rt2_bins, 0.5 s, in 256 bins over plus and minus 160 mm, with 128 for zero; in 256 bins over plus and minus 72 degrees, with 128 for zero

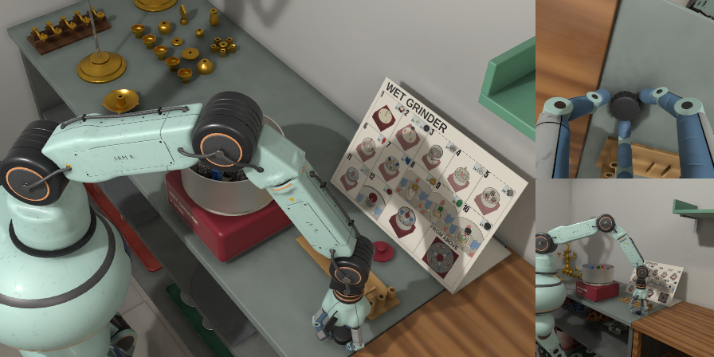R 366 -438 19, 0 0 -100, 21 98 0, 43, tips 0 -29 147, 26 15 146, -25 15 146. Base. Camera -258 -1009 1365, 41 55 -73, 80 -60 0

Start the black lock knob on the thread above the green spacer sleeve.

0 128 128 128 128 128 128 222 128 134 128 122 125 128 134 125 128 128 128 128
